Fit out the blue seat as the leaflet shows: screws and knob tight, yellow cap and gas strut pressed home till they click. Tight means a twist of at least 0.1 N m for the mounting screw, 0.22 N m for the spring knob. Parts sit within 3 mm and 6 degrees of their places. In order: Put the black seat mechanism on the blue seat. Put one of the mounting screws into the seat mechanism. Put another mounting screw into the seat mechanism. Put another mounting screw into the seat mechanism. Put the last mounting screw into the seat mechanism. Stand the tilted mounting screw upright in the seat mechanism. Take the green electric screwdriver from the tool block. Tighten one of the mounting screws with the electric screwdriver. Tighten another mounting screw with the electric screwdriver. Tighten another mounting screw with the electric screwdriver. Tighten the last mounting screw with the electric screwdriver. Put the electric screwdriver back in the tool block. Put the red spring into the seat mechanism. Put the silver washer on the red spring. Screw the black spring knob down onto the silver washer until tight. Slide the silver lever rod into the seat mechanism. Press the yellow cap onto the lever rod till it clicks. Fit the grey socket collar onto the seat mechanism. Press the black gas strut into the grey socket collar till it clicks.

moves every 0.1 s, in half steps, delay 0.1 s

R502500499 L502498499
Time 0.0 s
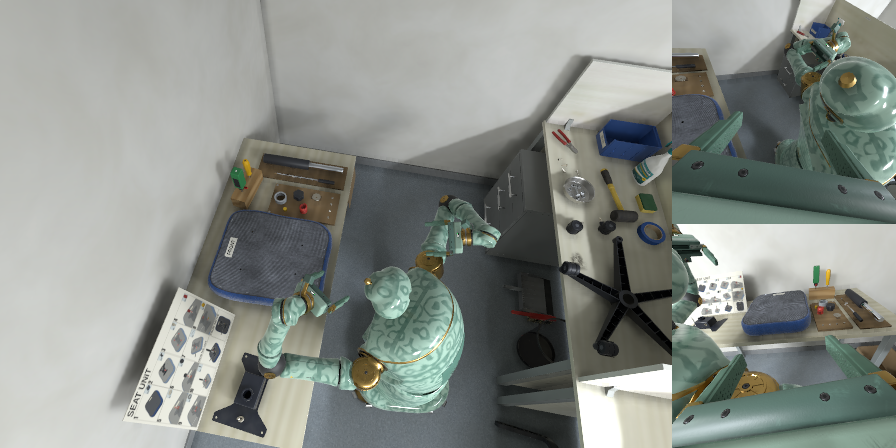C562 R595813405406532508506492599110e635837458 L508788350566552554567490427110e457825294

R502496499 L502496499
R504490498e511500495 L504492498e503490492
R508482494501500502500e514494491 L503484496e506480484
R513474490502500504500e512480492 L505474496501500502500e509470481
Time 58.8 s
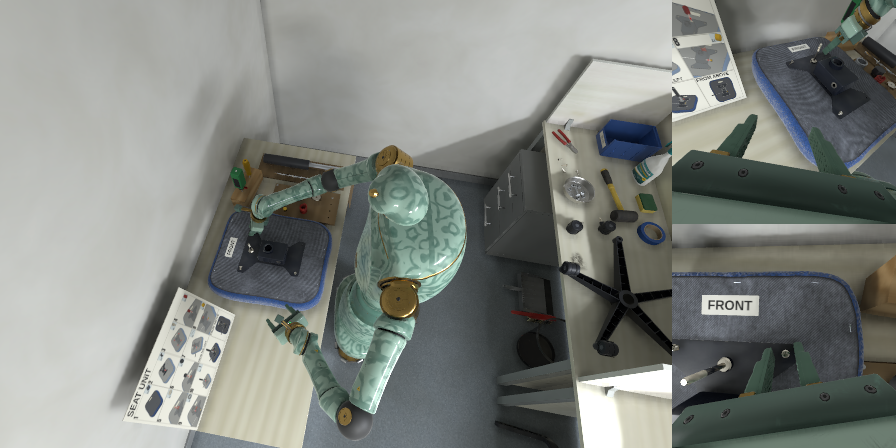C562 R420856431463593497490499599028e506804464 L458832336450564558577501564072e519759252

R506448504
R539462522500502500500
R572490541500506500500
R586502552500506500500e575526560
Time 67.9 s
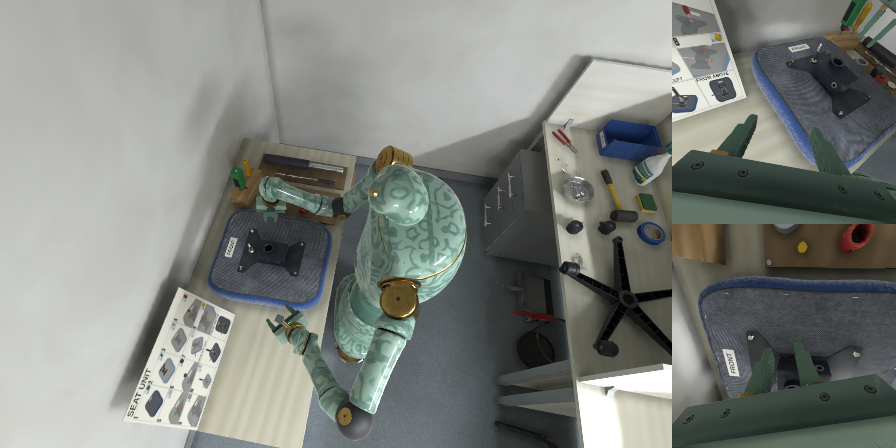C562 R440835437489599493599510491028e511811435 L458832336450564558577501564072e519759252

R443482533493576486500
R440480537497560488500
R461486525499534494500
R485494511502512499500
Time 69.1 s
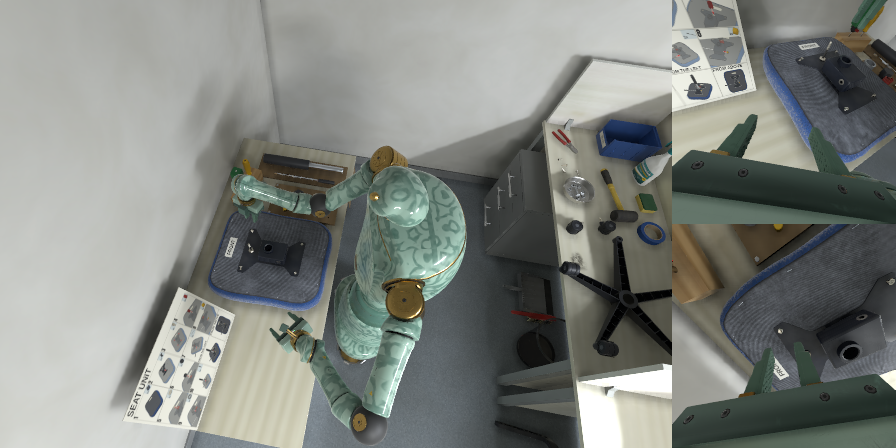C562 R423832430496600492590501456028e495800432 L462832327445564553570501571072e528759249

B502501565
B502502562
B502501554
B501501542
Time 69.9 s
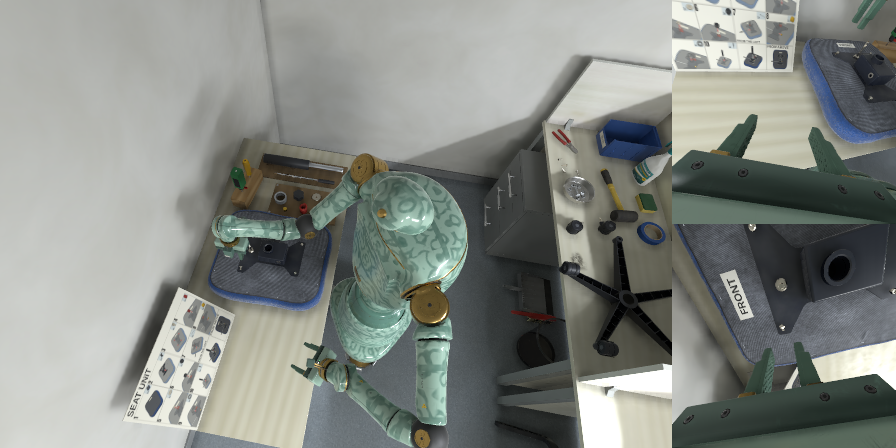C562 R415832391498600492598501481028e483800410 L479832301433564538550501587072e566759243

hold
hold
R500524500500496500500
R498548501500492500500
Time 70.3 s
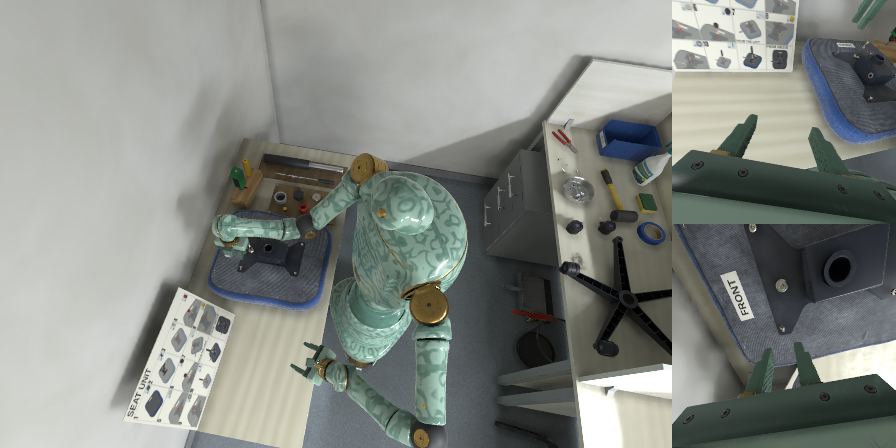C562 R415832391498600492598501481028e483800410 L479832301433564538550501586072e565759243

R497558504500490500500
R496558502498490501500
R498558501498490501500
R498552501498490501500
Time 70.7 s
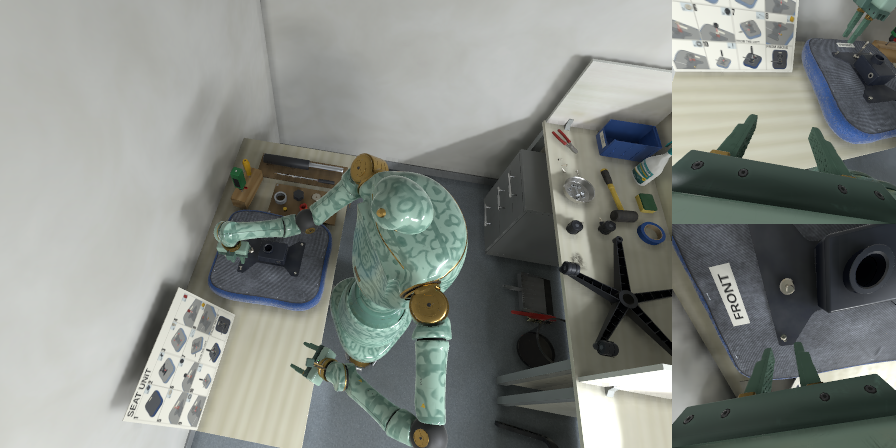C562 R414845392499600492599500488028e483803417 L479832301433564538550501586072e565759243

R499532503
hold
hold
hold
hold
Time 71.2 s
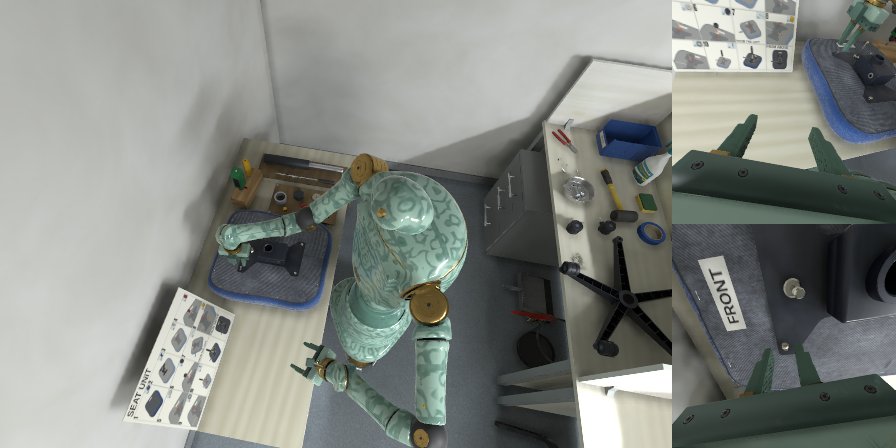C562 R414851392499600491600501492028e483804420 L479832301433564538550501586072e565759243

hold
R502514499500504500500
R502528499498506501500
R500526500498504501500
R501518502
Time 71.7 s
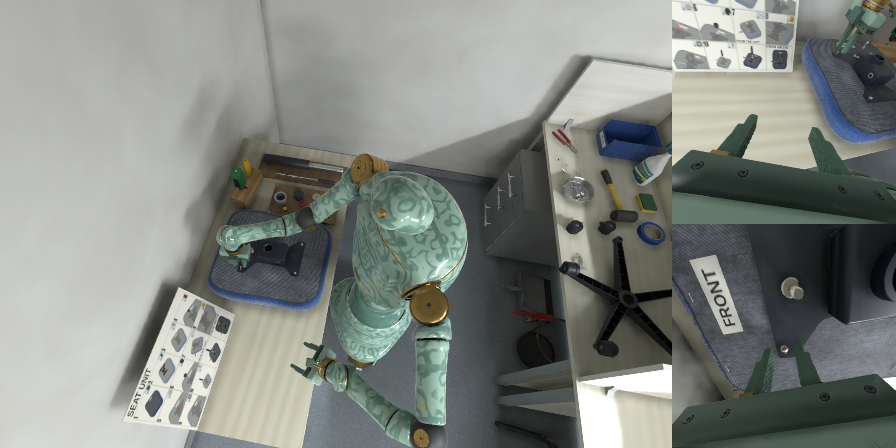C562 R414854391498600490599501490028e483804420 L479832301433564538550501586072e565759243

hold
R502502499
hold
R500500500500500500472
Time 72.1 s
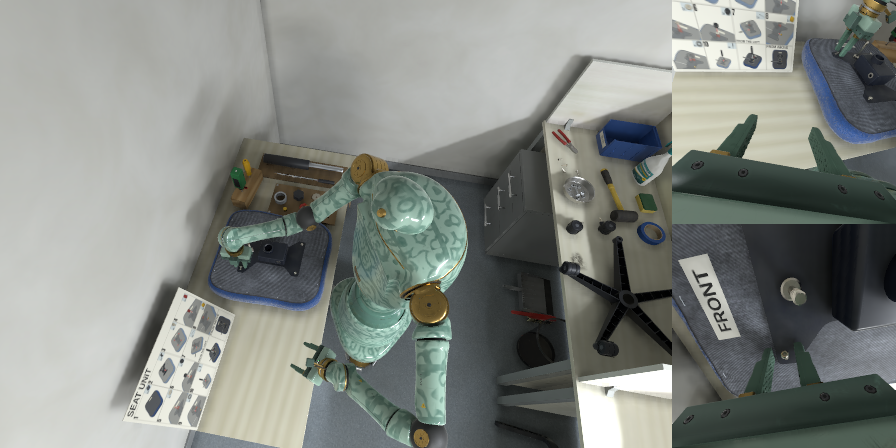C562 R414857392498600490599501489028e483805421 L479832301433564538550501586072e565759243

hold
R500498500
hold
hold
hold
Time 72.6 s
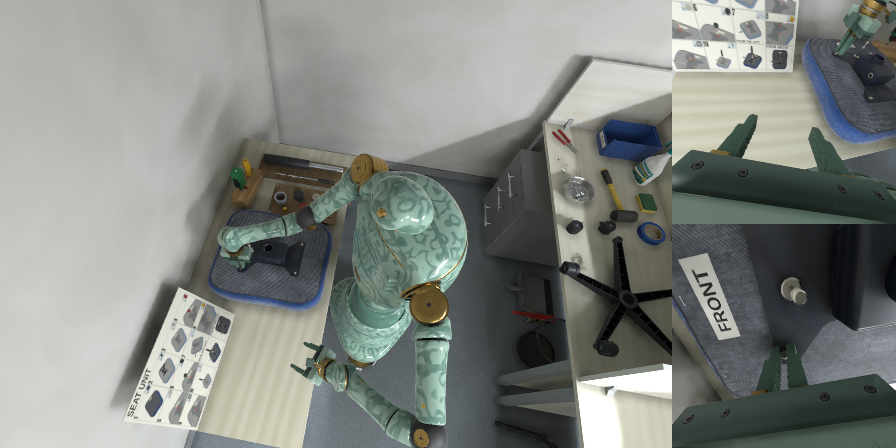C562 R414857392498600490599501489009e483805421 L479832301433564538550501586072e565759243

R500486500503498501500
R499476498505494502500
R499480498519484507500
R498488501531474510500
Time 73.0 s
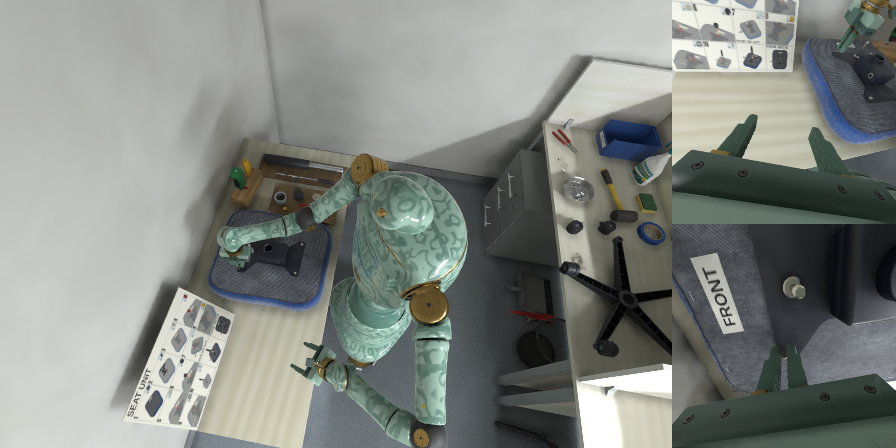C562 R414854391496600497600504495009e483804419 L479832301433564538550501586072e565759243

R498492501535470513500
R497494499535468513500
R497494499535468514500
R496494497535468514500
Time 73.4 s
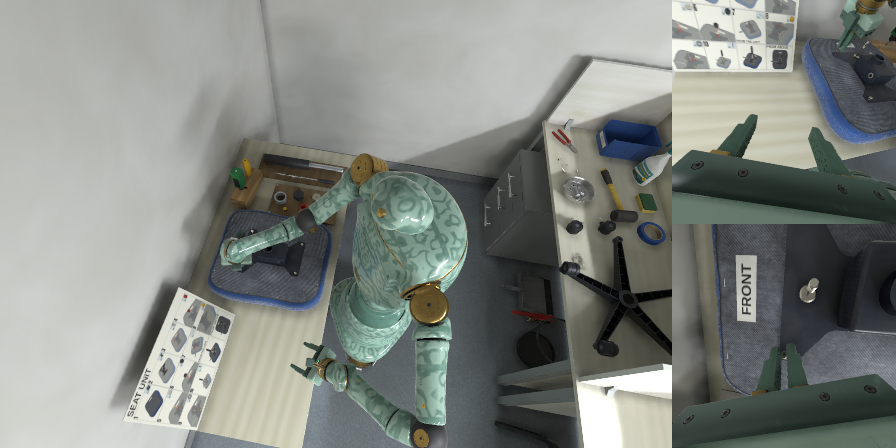C562 R413852391486597518598511518009e483804418 L479832301433564538550501586072e565759243

R498496496535468513500
R498494496535470513500
R500496496535470513500
R500496496535468513500
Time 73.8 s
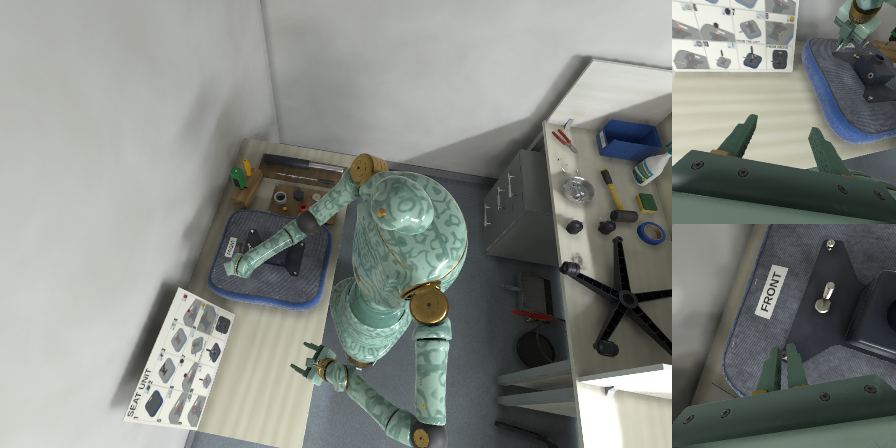C562 R413851390469587538589512544009e484804416 L479832301433564538550501586072e565759243

R501496497535468513500
R501498497535470513500
R500498496535468513500
R500496496533470513500
